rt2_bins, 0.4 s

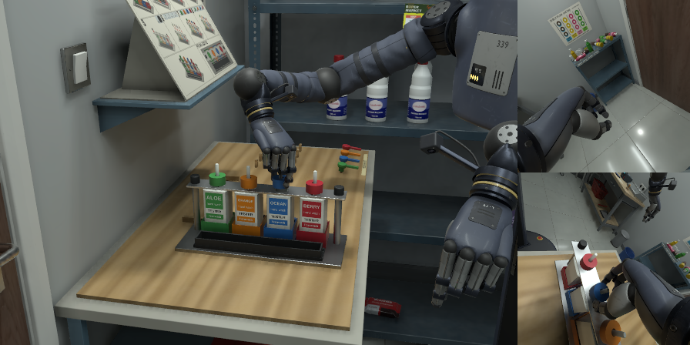R 519 -145 163, 0 0 -100, -24 97 0, 20, tips 15 22 124, 15 68 125, 7 45 63, -10 42 56, -22 42 51. L 499 410 202, 24 -5 -97, -69 -71 -14, 0, tips 15 -37 124, 17 -57 126, 6 -44 74, -10 -40 66, -21 -39 60. Base. Camera 915 931 610, -29 -89 -35, -95 31 -1

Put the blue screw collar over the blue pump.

0 129 127 128 128 127 53 242 128 128 128 128 128 128 128 128 128 128 128 128 128 128 128 128 128 128 128 128 128 255 128 128 128 128 128 128 128 128 128 128 128 128 128 128 128 128 128 128
